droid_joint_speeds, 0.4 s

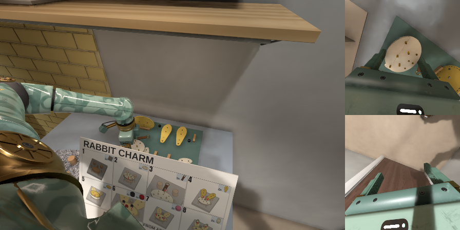R joints 22 17 79 97 97 157 57, 169 -628 55, 0 0 -100, 50 86 0, 110. L joints 36 83 -62 105 96 -73 -2, 337 471 41, -1 -1 -100, 72 70 -1, 87. Torso joints 379. Base. Head 40 41. Camera 116 54 604, 57 48 -66, 64 -77 0

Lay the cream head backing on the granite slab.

[0.00, 0.00, 0.00, 0.00, 0.00, 0.00, 0.00, 0.00, 0.00, 0.00, 0.00, 0.00, 0.00, 0.00, 0.00, 0.24, 0.000, 0.000, 0.000, 0.000, 0.00, 0.00]
